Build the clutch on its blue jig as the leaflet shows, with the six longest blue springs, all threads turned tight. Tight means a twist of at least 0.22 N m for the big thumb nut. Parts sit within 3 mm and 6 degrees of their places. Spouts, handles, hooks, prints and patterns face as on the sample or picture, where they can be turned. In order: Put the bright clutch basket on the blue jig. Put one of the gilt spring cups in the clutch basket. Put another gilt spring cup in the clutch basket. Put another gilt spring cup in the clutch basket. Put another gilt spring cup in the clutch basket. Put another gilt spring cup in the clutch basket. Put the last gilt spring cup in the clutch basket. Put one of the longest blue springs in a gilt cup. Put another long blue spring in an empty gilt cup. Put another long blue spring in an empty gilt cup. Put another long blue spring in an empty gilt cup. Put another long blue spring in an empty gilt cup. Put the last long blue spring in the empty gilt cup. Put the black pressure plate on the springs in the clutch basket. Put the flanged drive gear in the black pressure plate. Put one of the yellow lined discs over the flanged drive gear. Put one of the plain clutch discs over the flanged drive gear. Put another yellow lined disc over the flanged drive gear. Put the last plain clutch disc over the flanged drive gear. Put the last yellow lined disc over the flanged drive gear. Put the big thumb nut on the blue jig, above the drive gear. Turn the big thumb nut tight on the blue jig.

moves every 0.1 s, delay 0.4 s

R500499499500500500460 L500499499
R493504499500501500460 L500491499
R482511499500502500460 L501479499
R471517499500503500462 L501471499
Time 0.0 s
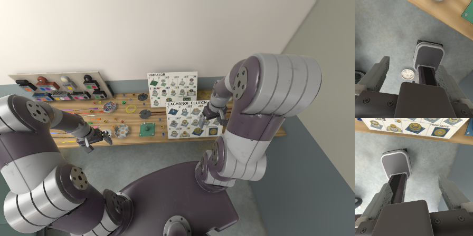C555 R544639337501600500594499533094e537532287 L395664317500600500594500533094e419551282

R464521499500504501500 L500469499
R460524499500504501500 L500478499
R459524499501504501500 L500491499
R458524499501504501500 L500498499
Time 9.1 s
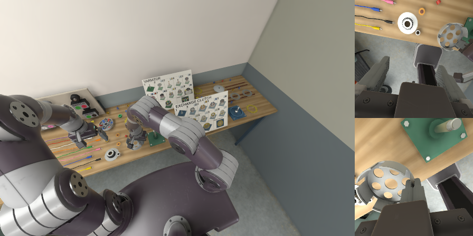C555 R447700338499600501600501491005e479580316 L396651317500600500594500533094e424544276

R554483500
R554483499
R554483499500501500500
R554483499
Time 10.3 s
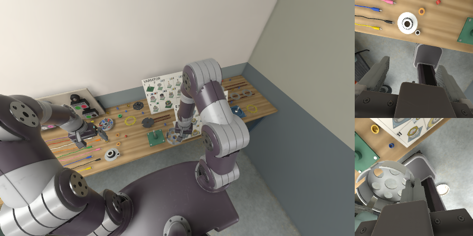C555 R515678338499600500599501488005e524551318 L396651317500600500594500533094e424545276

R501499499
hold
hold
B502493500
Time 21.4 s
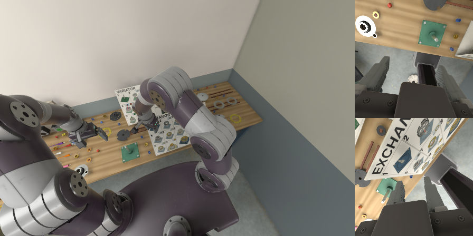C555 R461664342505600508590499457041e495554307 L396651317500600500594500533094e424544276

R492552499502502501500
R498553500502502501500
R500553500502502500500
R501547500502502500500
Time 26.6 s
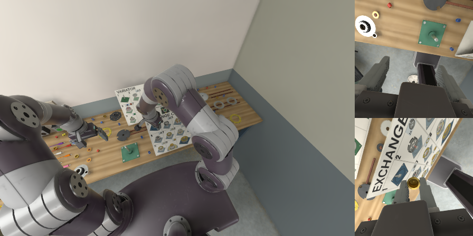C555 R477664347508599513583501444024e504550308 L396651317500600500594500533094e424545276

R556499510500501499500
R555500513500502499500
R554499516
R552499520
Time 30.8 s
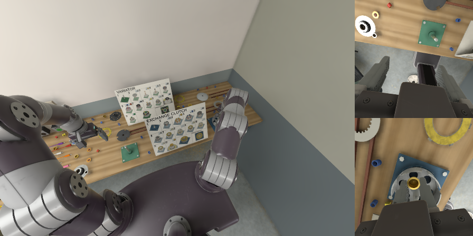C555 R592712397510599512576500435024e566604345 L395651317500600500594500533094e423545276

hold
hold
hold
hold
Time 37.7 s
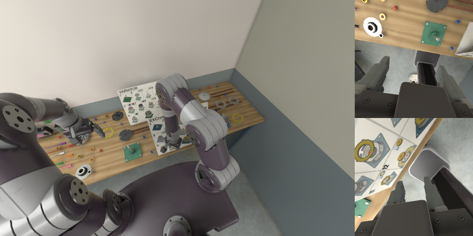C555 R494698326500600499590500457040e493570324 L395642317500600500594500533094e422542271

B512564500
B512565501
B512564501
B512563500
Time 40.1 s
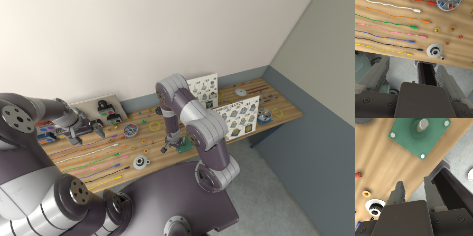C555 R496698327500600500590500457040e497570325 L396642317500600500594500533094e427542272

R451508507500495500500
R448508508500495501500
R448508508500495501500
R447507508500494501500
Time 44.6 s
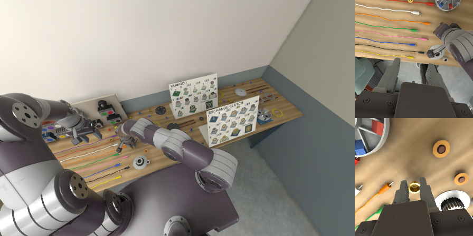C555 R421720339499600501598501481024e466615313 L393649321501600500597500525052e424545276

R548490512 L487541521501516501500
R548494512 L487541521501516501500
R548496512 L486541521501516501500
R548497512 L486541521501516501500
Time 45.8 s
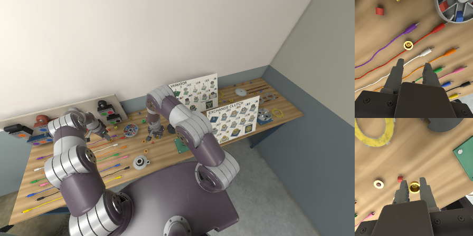C555 R468706350499600500598501481024e487584328 L374706349501600499589499454040e403602306

hold
hold
hold
L500512500
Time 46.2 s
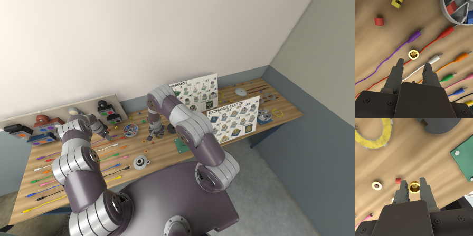C555 R468706350500600500598500481024e488584328 L373710351500600500586500449040e403607307

L500524500
L500524499
L500519499
L501514499
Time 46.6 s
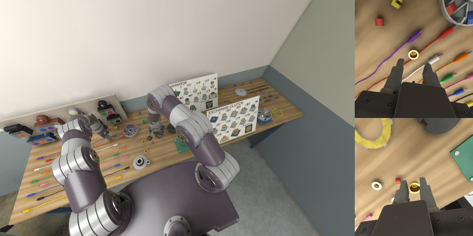C555 R468706351500600500598500481024e487584328 L373712351500600500586500449040e403610307

L502511499
L502505499
hold
L501499499
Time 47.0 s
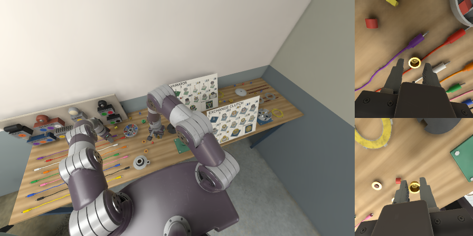C555 R468706350500600500598500481024e488584328 L373721351500600500586500449040e403618307

L501499499500500500472
hold
hold
hold
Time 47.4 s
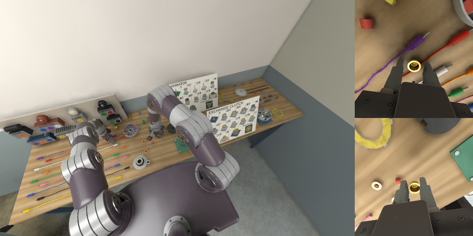C555 R468706350500600500598500481024e487584328 L373723351500600500586500449040e403621307

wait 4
L502498499
hold
hold
hold
R512492495 L501490499
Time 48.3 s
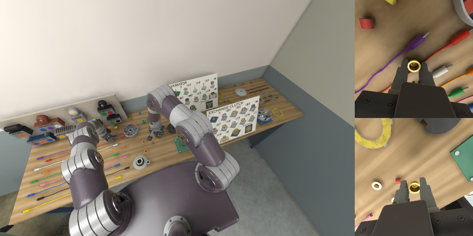C555 R468706350500600500598500481024e488584328 L373723351500600500586500449024e403621307

R524484490 L502480499
R532479487 L507471496499498500500
R537476484 L515466493499496500500
R539474483 L525465489500494500500
R540474484 L535467483499493500500
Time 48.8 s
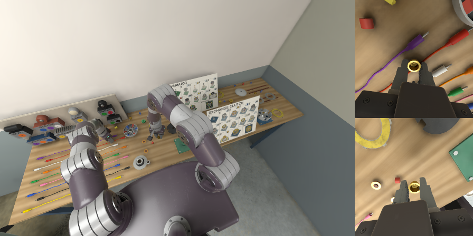C555 R470705350500600500598500481024e489582328 L373722351500600500586500449024e403619307

R540474483 L542471481499492500500
R539475483 L544475480499492500500
R539475483 L545476479499492499500
R538475484 L545477479499492499500
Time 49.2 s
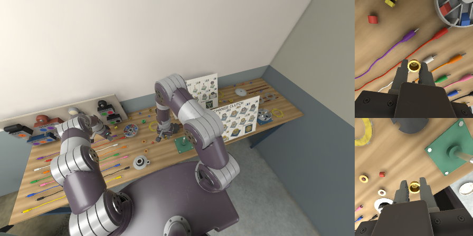C555 R487693343500600501598501481024e501566325 L380707348499600501590501456024e408596306

R533478486 L544478479499493499500
R527483488 L545478479499493499500
R515490493 L545478480500492499500
L545478479500492499500
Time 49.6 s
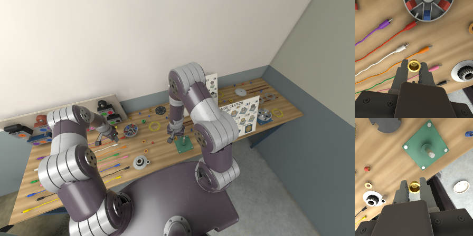C555 R503682336499600501598501481024e513555320 L399696340499600500594501467024e418579304

R501499499500500500500 L544478479499492499500
L543479480499492499500
L539481482499493499500
L532484485499495499500
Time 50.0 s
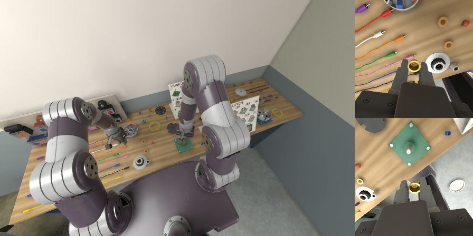C555 R512676333500600500598500481024e518550317 L416687332499600500597501476024e427569300

L518491491499497499500
L506497496
L500499499500500500500
hold
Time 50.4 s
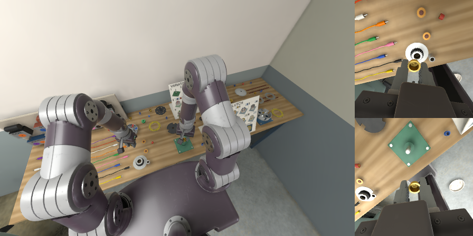C555 R512676332500600500598500481024e518550317 L434679324499600500599501488024e439559293

hold
hold
hold
hold
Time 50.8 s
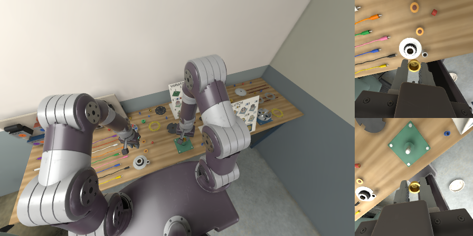C555 R512676333500600500598500481024e518550317 L438676322500600499600500490024e442557291

L500500499
hold
hold
hold
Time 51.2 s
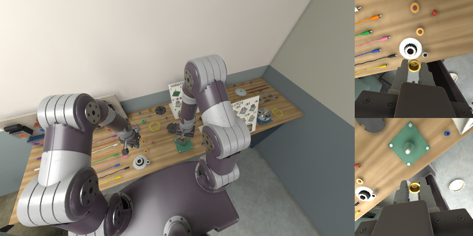C555 R512676332500600500598500481024e518550317 L438676322500600499600500490024e442556291

B500499500
B499495500
B499489500
B498483500
R503500500 B497477500
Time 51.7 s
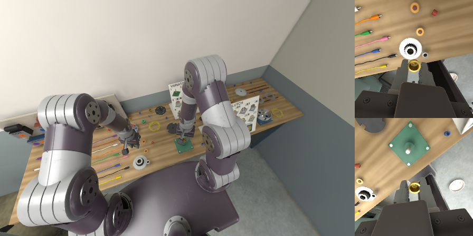C555 R512676332500600500598500481024e518550317 L438677322500600499600500490024e442557291

B496472500
B496467500
B495462500
B494458500
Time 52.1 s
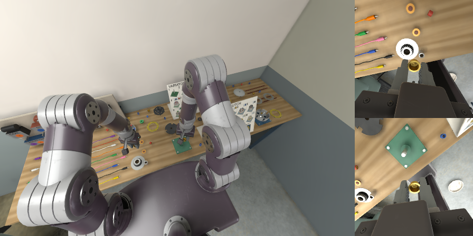C555 R513676333500600500598500481024e519550317 L439677322500600499600500490024e443557291

B494453500
L502499499 B494449500
B493444500
B492441500
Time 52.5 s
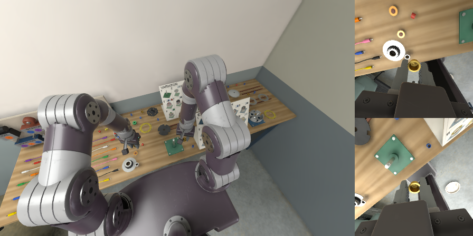C555 R512676332500600500598500481024e516550316 L439677322500600499600500490024e440557291

B492438500
B492435500
B491432500
B491430500
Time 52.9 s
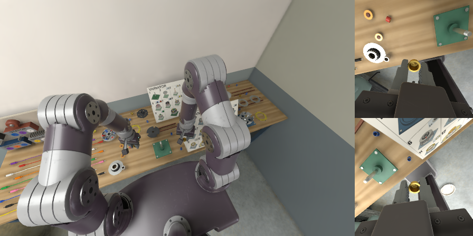C555 R512676333500600500598500481024e516550316 L439677322500600499600500490024e439557291

B491429500
B491429500
B490428499
B490427499
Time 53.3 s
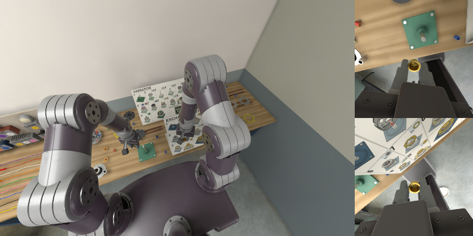C555 R512676332500600500598500481024e515550316 L439677322500600499600500490024e438557290

B491429500
B491430500
B491432500
B491432500
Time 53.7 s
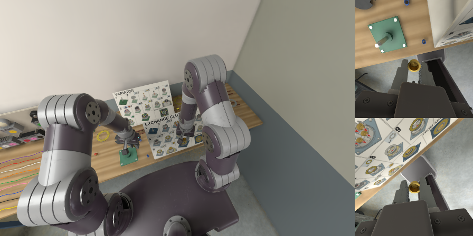C555 R512676332500600500598500481024e514550316 L438677322500600499600500490024e438557290

B492434500
B492436500
B492440500
B493444500
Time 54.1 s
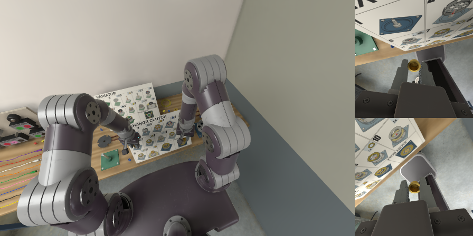C555 R512676333500600500598500481024e518550317 L438677322500600499600500490024e442557291

B493447500
B494452500
B495456500
B495460500
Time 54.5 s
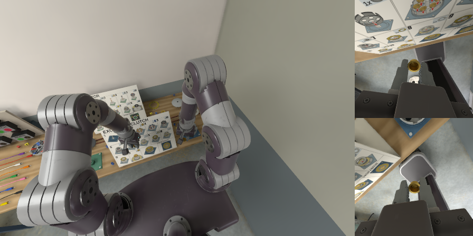C555 R511676332500600500598500481024e517550317 L438676322499600499599500490024e441557291

B495465500
B496471500
B497476500
B498482500
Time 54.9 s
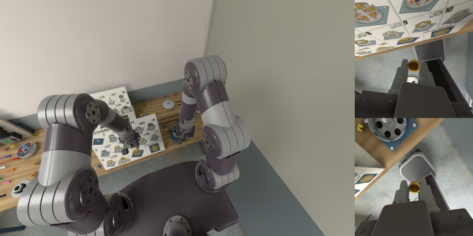C555 R512676333500600500598500481024e515550316 L438677322500600499600500490024e439557291

B498487500
B499493500
hold
hold
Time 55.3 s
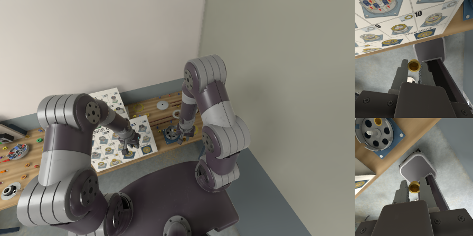C555 R511676332500600500598500481024e517550317 L438676322499600499600500490024e440557291

L511506503500497500500
L526513509500495500500
L535518516501493500500
L540520522501492500500
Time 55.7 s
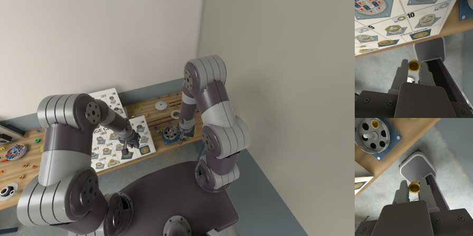C555 R512676332500600500598500481024e518550317 L438677322500600499600500490024e441557291

L539519526501491499500
L537518530501491499500
L534516534501491499500
L532514537501491499500
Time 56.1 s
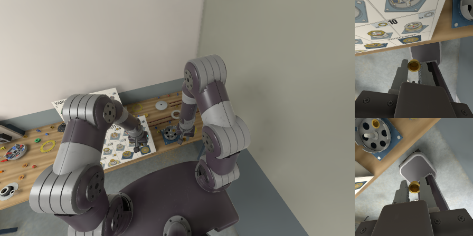C555 R512676333500600500598500481024e518550317 L450683327499600499600501499024e448561296

L530513539502491499500
L528512541502491499500
L526511542501491499500
L526510541501492500500
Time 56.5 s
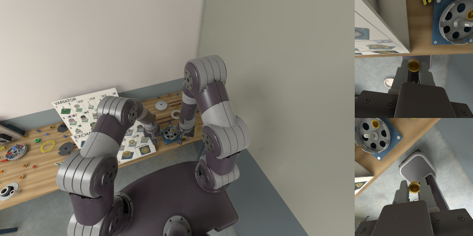C555 R512676332500600500598500481024e518550317 L465691341499600499599501512024e458573305

L522509536501493500500
L518507530501494499500
L510504516502496499500
L503501505
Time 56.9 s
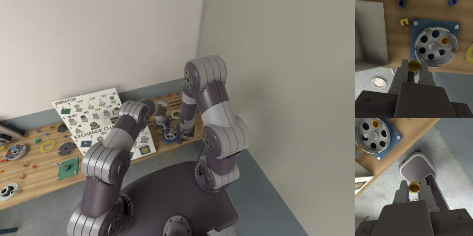C555 R512676332500600500598500481024e518550316 L479697361499600499596501527024e466591313

hold
hold
hold
hold
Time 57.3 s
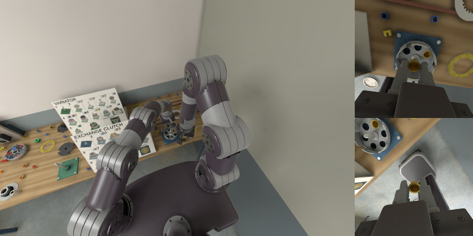C555 R512676332500600500598500481024e518550316 L484699369500600500595500532024e468600316

hold
L499499500
hold
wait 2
L503513502
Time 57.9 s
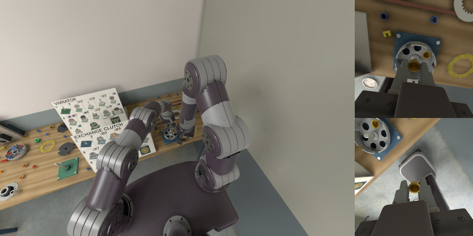C555 R512676332500600500598500481024e518550316 L484699370500600500595500532024e468600316

L505526505
L504531504
L502528501
L500522499
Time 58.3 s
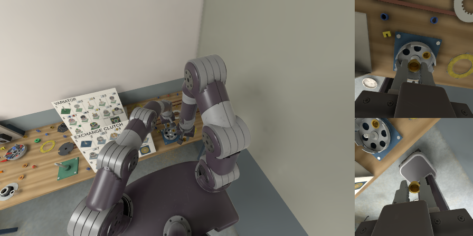C555 R512676332500600500598500481024e518550316 L484700370500600501595500532024e468600316

L499516499
L499508498
hold
hold
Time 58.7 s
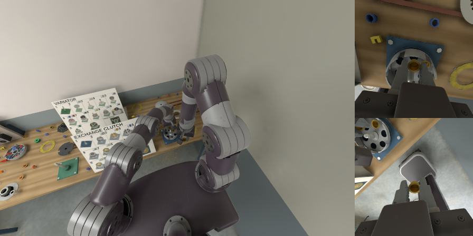C555 R512676332500600500598500481024e518550316 L486713372500600500595500532024e469614317

L500499499
hold
hold
L499500499
L499501499
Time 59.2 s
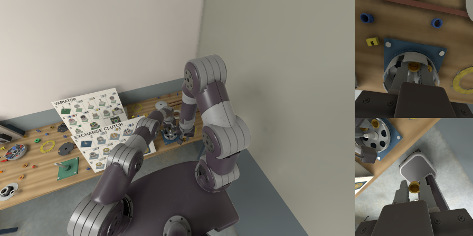C555 R512676332500600500598500481024e518550316 L485716372500600500595500532024e469619317

L499502500
L499503500
L499505499
L500505498
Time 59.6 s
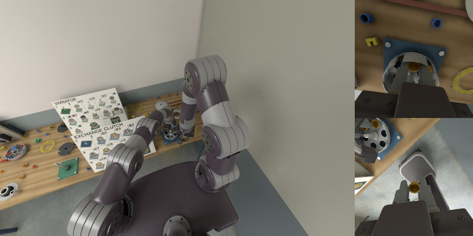C555 R512676332500600500598500481024e518550316 L486716372500600500595500532024e469619317

L500503498
hold
hold
hold
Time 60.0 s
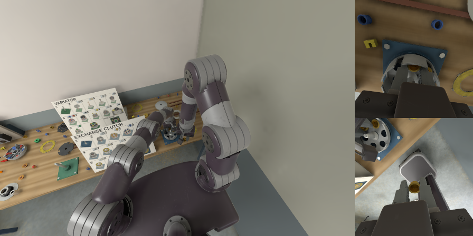C555 R512676332500600500598500481024e518550316 L485718372500600500595500532024e469622317

hold
hold
L499499498
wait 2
L500499498500500500510
L500499498500500500505
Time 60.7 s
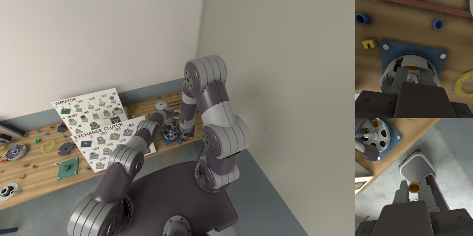C555 R512676332500600500598500481024e518550316 L485719372500600500595500532024e469622317

hold
hold
hold
L499493499
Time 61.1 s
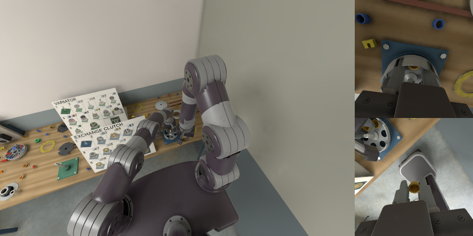C555 R512676332500600500598500481024e518550316 L486719372500600500595500532034e469622317

L499485499
L499477498
L499470498
L497465493
L494462486
